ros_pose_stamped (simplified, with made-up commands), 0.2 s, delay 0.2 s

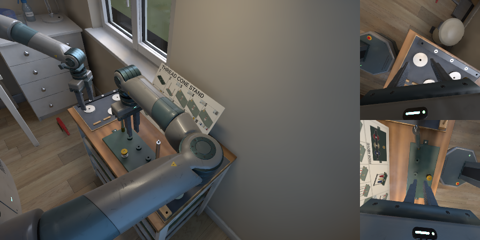R 519 50 168, 1 0 -100, -100 -5 -1, 22. L 469 426 60, 0 0 -100, 77 64 0, 71. Base. Camera 269 -418 798, 52 46 -72, 75 -64 13
right_pose: {position: {x: 0.5192, y: 0.0503, z: 0.1683}, orientation: {x: -0.724, y: 0.690, z: -0.002, w: 0.005}}
right_gripper: {position: 0.0216}
left_pose: {position: {x: 0.4686, y: 0.4259, z: 0.0597}, orientation: {x: -0.424, y: -0.906, z: 0.000, w: 0.000}}
left_gripper: {position: 0.0713}
base: {forward: 0.0000, left: 0.0000, turn_left: 0.000}

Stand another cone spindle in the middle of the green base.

right_pose: {position: {x: 0.4909, y: -0.0830, z: 0.1664}, orientation: {x: -0.724, y: 0.690, z: 0.000, w: 0.001}}
